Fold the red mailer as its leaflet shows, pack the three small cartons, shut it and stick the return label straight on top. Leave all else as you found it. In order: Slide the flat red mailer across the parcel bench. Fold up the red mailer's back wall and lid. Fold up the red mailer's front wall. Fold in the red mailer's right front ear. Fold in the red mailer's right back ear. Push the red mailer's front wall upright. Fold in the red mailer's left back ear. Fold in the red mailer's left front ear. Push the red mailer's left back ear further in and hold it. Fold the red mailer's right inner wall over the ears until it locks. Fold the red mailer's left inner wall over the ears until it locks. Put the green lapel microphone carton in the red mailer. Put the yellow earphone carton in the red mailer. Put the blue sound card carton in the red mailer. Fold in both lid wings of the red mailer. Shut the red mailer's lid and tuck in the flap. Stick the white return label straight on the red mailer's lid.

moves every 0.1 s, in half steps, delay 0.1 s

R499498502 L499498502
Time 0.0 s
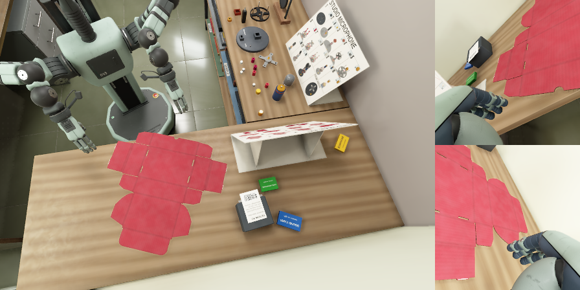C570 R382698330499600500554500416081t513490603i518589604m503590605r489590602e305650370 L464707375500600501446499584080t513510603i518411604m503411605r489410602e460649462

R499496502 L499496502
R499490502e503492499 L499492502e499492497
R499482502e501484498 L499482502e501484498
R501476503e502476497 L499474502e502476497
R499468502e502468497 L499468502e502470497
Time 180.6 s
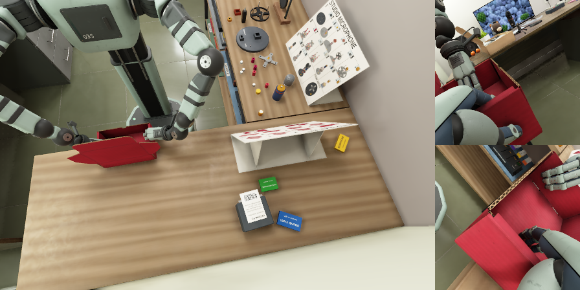C570 R380737332483599497598517510081t513469589i518610590m503614589r489611588e329625340 L436732352474590536596521517004t514459603i516443604m504442603r489443602e503644374

R493470507t500509508i500491507m500487509r500490507e498474502 L487498496501494492500
R495436505t500510507i500489507m501487509r500489508e488446508 L490500498502496490500
R500408502t500508505i500489507m500489507r500489508e486428514 L495500503502498490500t500480488r501503500
R500400502i500489507m500489507r500489507e485422520 L499500504501498494500t499487494i501513496m500501500r501501500
R497414504500506500500t500504502i500489506m500488505r500488504e474438524 L502500498
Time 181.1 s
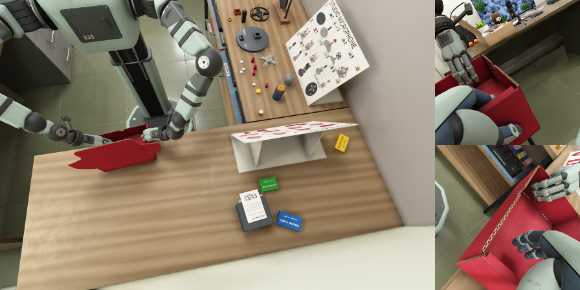C570 R378725333480598497597520511081t513479598i518598599m503599600r489598598e326614342 L434732351480591537597513519004t514458603i516442604m504442603r489443602e501642373

R485446504498520498500t500505503i500493504m500490503r500493502e459470526 L506500489r500501500
R475474504499530494500t500506504i500494502m500495501r500496501e453490525 L509498471t499484493i500514496m500503500r500503499
R469482501497534493500t500507503i500496501m500497500r500497500e449496528 L516498452500502500500
R469484501497536493500t500506502e448500530 L520500439
R471484503497536493500t500507502e452500530 L525500435t499482492i500514496m500503499
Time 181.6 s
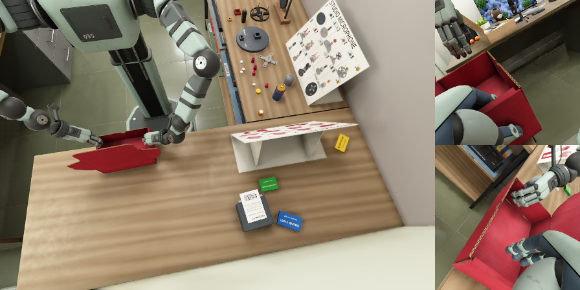C570 R374711333483599499598517491081t513487602i517584606m503586605r489587602e315605350 L437732344481591537597512520004t514459604i518443605m504442604r490443602e498642371

R471482505497536493500t500511503i500501500m500497500 L524498443t500479489i500516494m500504498r500504499
R471482505497534493500t500501500i500505498m500499500 L517498458t500476487i499518493m500505498
R471482505497536493500t500501501i500504499 L510498475t499482491i499515495m500503499
R471482503497536493500t500510502i500497501m500497501 L506498491t499484492i500514495r500503499
R471482503497534493500t499500500i500502499m500501500
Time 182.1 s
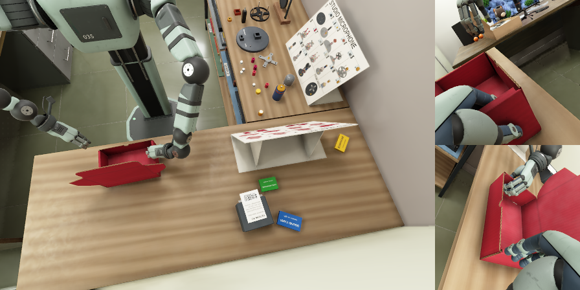C570 R365706334490600502589509455076t513495605i517583606m503584605r489585602e299606362 L442732330481591538597512519004t513459604i517443605m503442604r489443602e490644366

R473482504497534493500t500503501i501500500m500499500
R473482504497536495500t500494499i500503499m500502500
R471482503497536495500
R473482506497534493500
R473482506497534493500e466524547
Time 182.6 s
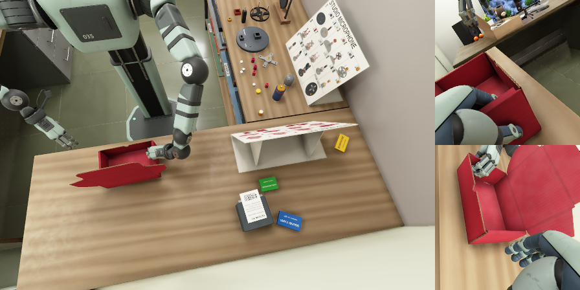C570 R358702334496600501572504430076t513496605i518584606m503584605r489585602e291608372 L442732330481591538597512519004t514459604i518443604m503442604r489443602e490644366

R477486504497530495500
R488492502498516498500
hold
L502500502
hold
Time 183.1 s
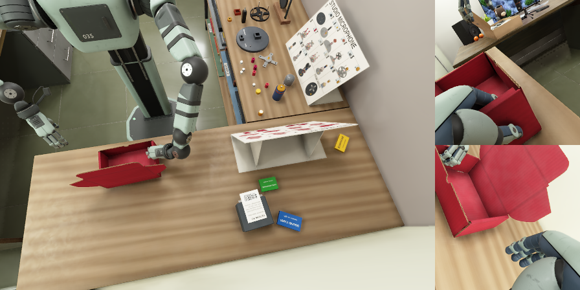C570 R353699334500600500556500417078t513494605i517584606m503584606r489585602e285612380 L442732330481591538597512520004t514459604i518443604m503442604r489443602e490644366

hold
hold
R501496506 L501498504
L501498506
R501498504 Lt499484493
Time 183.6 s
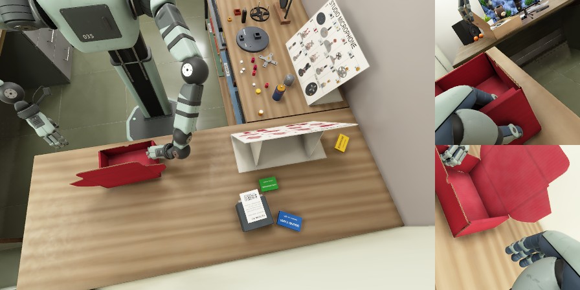C570 R353699334500600500556500417078t513494605i517584606m503584606r489585602e285612380 L442732331481591538597512520004t514459604i518443604m503442604r489443602e490644366

R501498504
hold
L500498502
L493502503500496498500
L488508502500492498500
L489512504501492496500
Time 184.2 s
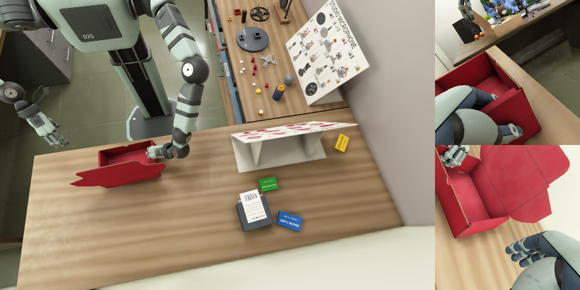C570 R354699335500600500556500417078t513494605i517584606m503584606r489585602e285612380 L441732331481591537597511521004t514460604i518443604m503442604r489443602e490644366

L495514503t499482492i499515495
L499518504501498496500t499479489i499516494m500503499
L499522504501500494500t500476487i499518493m500504498
L499526506t503471483i499514496m500504499
L499528506503500496500
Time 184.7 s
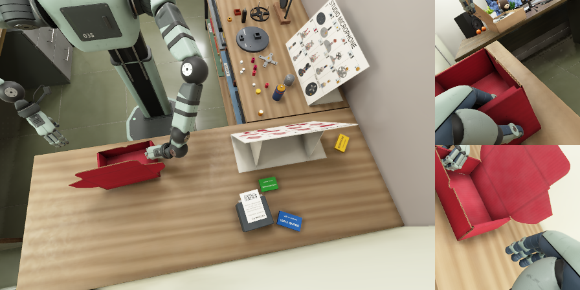C570 R354698335500600500556500417078t513494605i517584606m503584606r489585602e285612380 L440733330483591537597509524003t515459604i518443604m504443603r489443602e489645366

L499530506
L497530506
L497530508
hold
hold
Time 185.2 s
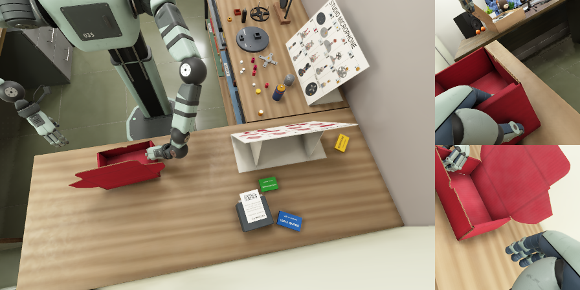C570 R354698335500600500556500417078t513494605i517584606m503584606r489585602e285612380 L440734330483591536597509523003t517458604i518442604m504442604r489443602e488646365

hold
Lt500476486i499513496m500504499
Lt500489496i500505499m500502500r500501500
L497526508t500501500i500499500m500499500r500499500
hold
Lt499500499i500499500r500499500
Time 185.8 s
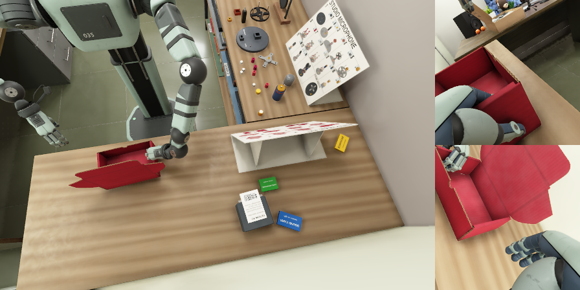C570 R354698335500600500556500417078t513494605i517584606m503584606r489585602e285612380 L440735330483592536597509523005t518460605i518442605m504442604r489442602e488646365

Lt499499499i500499500m500498500r500498500
Lt499500499i500497500m500497500r500497500
Lt498506499i500493500m500493500r500494500
Lt495516499i500490501m500490501r500491500
Lt495524498i500488500m500488501r500489500
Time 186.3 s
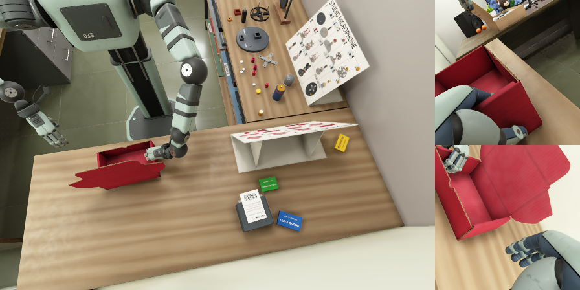C570 R354698335500600500556500417078t513494605i517584606m503584606r489585602e285612380 L439735330483593534597509524013t517464604i518439605m503438604r489439602e489646366

Lt497523500i500488500m500487501r500488500
Lt499516500i500490500m500489500r500490500
Lt500508501m500494500r500495500
Li500498500m500499500r500499500
Li500501500m500502500r500501500
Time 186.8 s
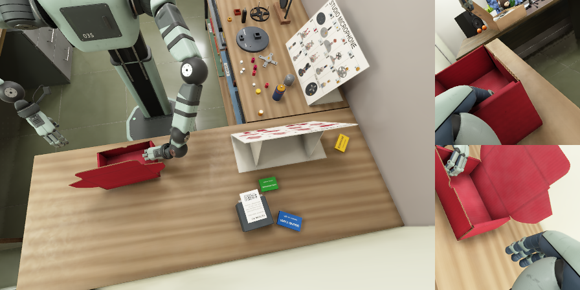C570 R354698335500600500556500417078t513494605i517584606m503584606r489585602e285612380 L439735330483593534597509524056t513490604i518422605m503421605r489423602e489646366

Li500502500r500502500
Li500503500m500503500r500503500
Li500503500m500503500r500503500
Li500503500m500503500r500503500
Li500503500m500503500r500503500
Li500503500m500503500
Li500503500m500503500
L502518512
L502516512
Lm500501500
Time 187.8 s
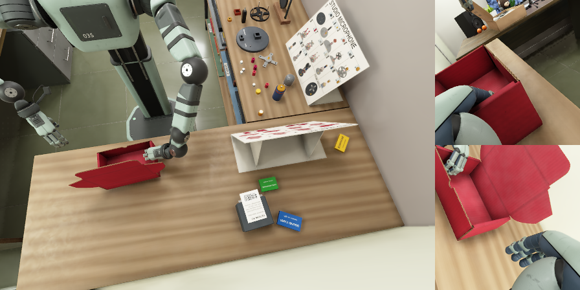C570 R354698335500600500556500417078t513494605i517584606m503584606r489585602e285612380 L439735330483593534597509524050t513492604i518429605m503428605r489429602e489646366

hold
L500516510
L500510510
L502504511
L500498510
L501494508
